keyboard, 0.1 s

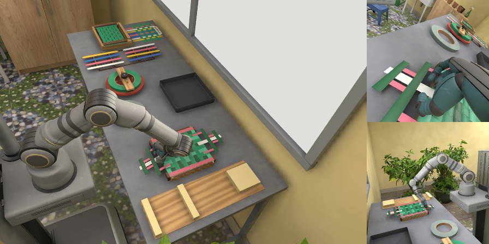R -44 924 645, -17 98 -10, -47 1 88, 17, tips 14 19 91, 14 60 92, 5 37 62. Base. Camera 945, 5 73 68, 100 -7 0

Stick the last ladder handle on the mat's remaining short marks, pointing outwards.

> d2 r4 w1 x3 thumb 0 4 0 index 0 -3 0
